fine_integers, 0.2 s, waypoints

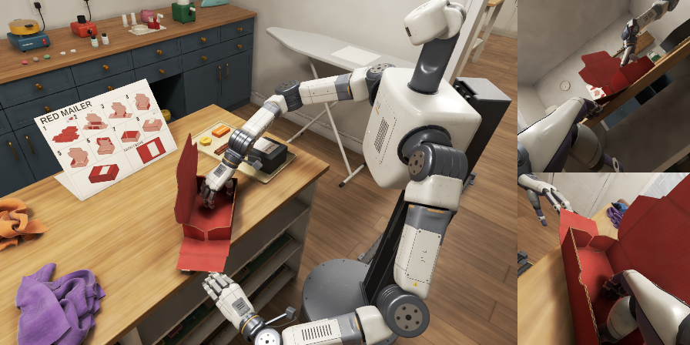R 593 -13 838, 1 1 -100, 74 67 1, 60, tips 14 6 125, 21 79 126, 4 82 126, -12 80 122, -28 82 110. L 561 300 780, 48 -57 -67, -43 52 -74, 93, tips 15 7 124, 21 -102 125, 4 -101 125, -12 -102 122, -28 -101 104. Base. Camera 512 856 1683, -4 -77 -63, -100 1 5
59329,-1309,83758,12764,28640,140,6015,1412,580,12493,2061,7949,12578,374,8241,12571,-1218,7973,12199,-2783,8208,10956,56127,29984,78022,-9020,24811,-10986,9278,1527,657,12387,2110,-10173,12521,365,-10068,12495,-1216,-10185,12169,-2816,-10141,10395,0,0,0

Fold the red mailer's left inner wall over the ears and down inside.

59126,-1583,82516,12784,28690,52,4515,1511,1380,12493,2068,7949,12586,319,8001,12644,-1216,7993,12201,-2772,8208,10957,57118,28975,80022,-8464,25317,-10952,8372,1527,-43,12387,2110,-9073,12521,365,-9468,12495,-1216,-9186,12169,-2716,-9341,10795,3,6,-7
